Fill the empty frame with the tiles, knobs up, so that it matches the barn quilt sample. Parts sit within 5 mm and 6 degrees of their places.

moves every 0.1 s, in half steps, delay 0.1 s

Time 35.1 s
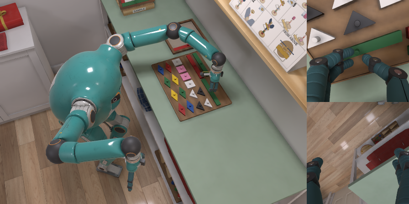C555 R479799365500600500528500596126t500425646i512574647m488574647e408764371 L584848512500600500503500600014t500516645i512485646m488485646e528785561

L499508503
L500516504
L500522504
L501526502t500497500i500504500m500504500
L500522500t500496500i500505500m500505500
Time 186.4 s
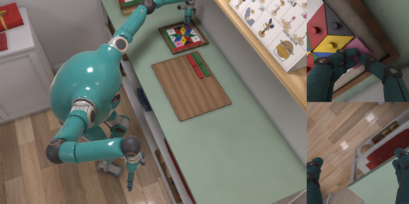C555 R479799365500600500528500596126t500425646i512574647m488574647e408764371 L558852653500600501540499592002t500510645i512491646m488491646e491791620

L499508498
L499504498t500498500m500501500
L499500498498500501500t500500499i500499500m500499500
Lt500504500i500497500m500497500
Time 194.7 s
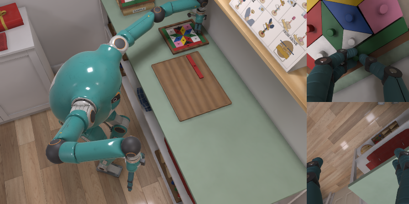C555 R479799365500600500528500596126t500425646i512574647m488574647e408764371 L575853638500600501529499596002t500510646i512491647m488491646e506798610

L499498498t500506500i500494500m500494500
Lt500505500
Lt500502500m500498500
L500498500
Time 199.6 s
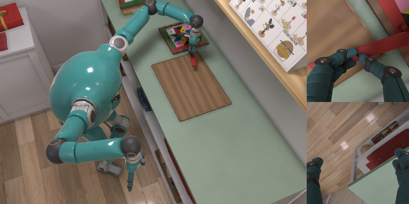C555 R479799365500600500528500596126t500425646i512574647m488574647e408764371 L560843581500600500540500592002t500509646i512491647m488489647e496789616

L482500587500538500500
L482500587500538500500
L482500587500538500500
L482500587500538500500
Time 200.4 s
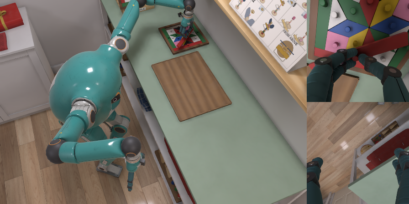C555 R479799365500600500528500596126t500425646i512574647m488574647e408764371 L552843619500600501582500557002t500509646i512491647m488489647e479781624

L482500587500538500500
L482500587502538499500
L482500587502538499500
L483500585500538500500
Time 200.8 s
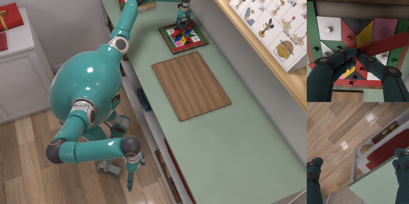C555 R479799365500600500528500596126t500425646i512574647m488574647e408764371 L548843638500600501595500532002t500509646i512491647m488489647e475779624

L485504576500538500500
L486510564502538499500
L491514546502532499500
L494514528500524500500
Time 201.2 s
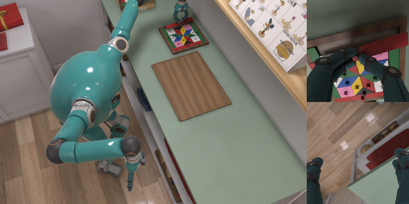C555 R479799365500600500528500596126t500425646i512574647m488574647e408764371 L544844653500600501600500505002t500509646i512491647m488489647e476780625

L499510513500514500500
hold
hold
hold
L500510500500498500500
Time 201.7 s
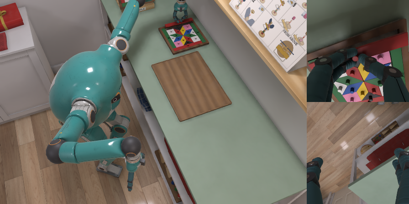C555 R479799365500600500528500596126t500425646i512574647m488574647e408764371 L544846656500600500600500496002t500509646i512491647m488489647e477781624

L499520498500496500500
L499522498
L500518500500498500500
L500516500
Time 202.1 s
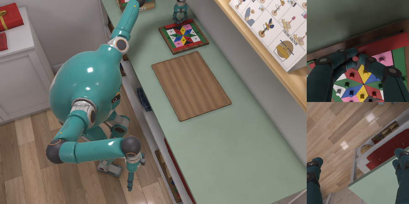C555 R479799365500600500528500596126t500425646i512574647m488574647e408764371 L544849656500600501600500498002t500509646i512491647m488489647e477781624

L500516500
L500514500
L500510500
L500506500
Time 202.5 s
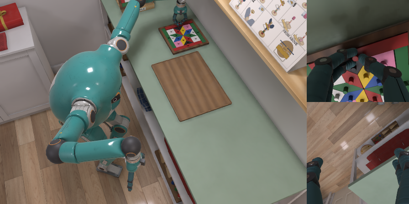C555 R479799365500600500528500596126t500425646i512574647m488574647e408764371 L544852656500600501600500499002t500509646i512491647m488489647e477782625

L500504500t500499499
Lt500501500i500499500m500500499
L500498500t500504500i500496500m500498500
Lt500506500i500494500m500496500
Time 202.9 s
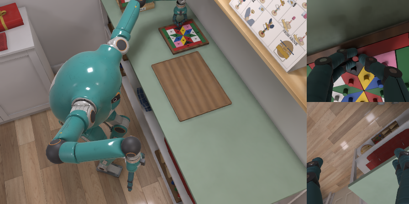C555 R479799365500600500528500596126t500425646i512574647m488574647e408764371 L544853656500600501600500499002t500510645i512491647m488489646e478782625

Lt500506500m500496501
Lm500497500
hold
L500498500
L499486498
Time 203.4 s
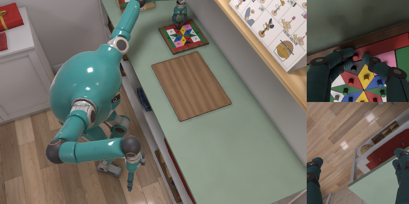C555 R479799365500600500528500596126t500425646i512574647m488574647e408764371 L544853656500600501600500499014t500516646i512485647m488485646e478782624

L499472498
L499462498
L495460496t500504500i500495500m500496500
L492462491t500512500i500487500m500487500
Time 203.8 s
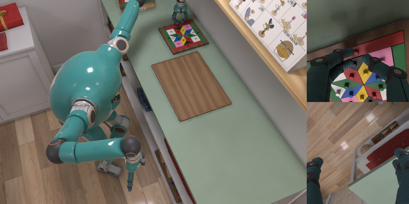C555 R479799365500600500528500596126t500425646i512574647m488574647e408764371 L544848656500600501600500499014t500516646i512485647m488485646e477781624

L487468487t500519500i500480500m500480500e478492507
L484470482i500484500m500484500
L482472479
L477474479
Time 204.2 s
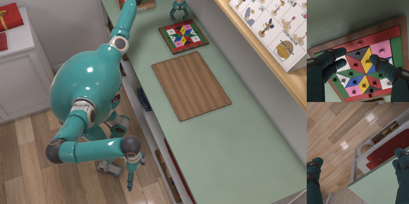C555 R479799365500600500528500596126t500425646i512574647m488574647e408763371 L541841653501600500600499499047t500533646i512469647m488469647e472778625

L477472479
L479470478
L479472478
L480472477
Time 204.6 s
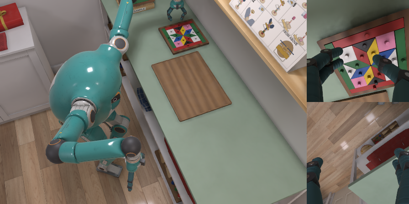C555 R479799365500600500528500596126t500425646i512574647m488574647e408763371 L536835648500600501600500499054t500536646i512465647m488465646e465775626

L479472478
L479472478
L479472478
L479472478
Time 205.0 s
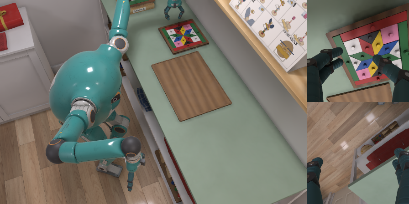C555 R479799365500600500528500596126t500425646i512574647m488574647e408763371 L532829643500600501600500499054t500536646i512465647m488465646e460772626

L479474478
L479472478
L479472478
L479472478
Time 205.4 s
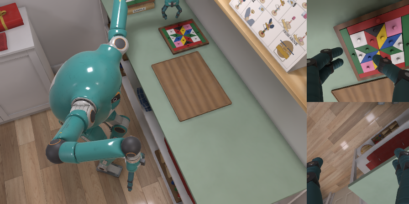C555 R479799365500600500528500596126t500425646i512574647m488574647e408763371 L527823638500600501600500499054t500536646i512465647m488465646e454770625

L480472480
L483472480
L485474484
L488476489
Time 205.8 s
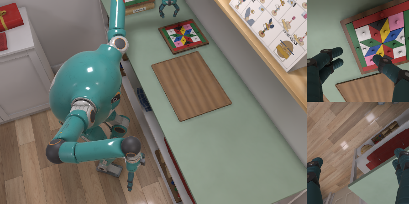C555 R479799365500600500528500596126t500425646i512574647m488574647e408763371 L523817634500600500600500499054t500536646i512465647m488465646e450768624

L493478493
L498486497
L500496500
hold
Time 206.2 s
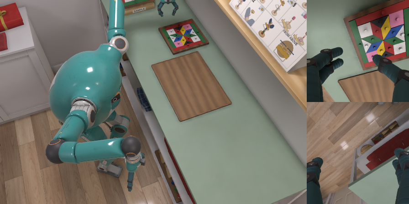C555 R479799365500600500528500596126t500425646i512574647m488574647e408763371 L521812632500600500600500499054t500536646i512465647m488465646e449767624

hold
hold
hold
hold
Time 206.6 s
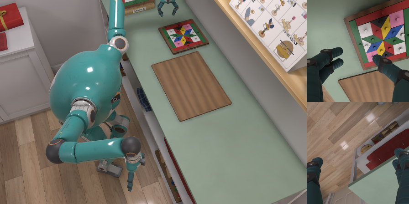C555 R479799365500600500528500596126t500425646i512574647m488574647e408763371 L521812632500600500600500499054t500536646i512465647m488465646e449767624

hold
hold
hold
hold
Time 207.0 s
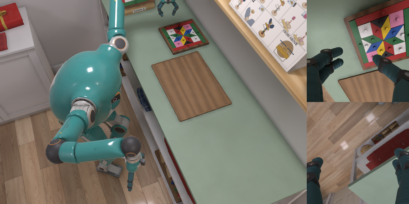C555 R479799365500600500528500596126t500425646i512574647m488574647e408763371 L521812632500600500600500499054t500536646i512465647m488465646e449767624

done
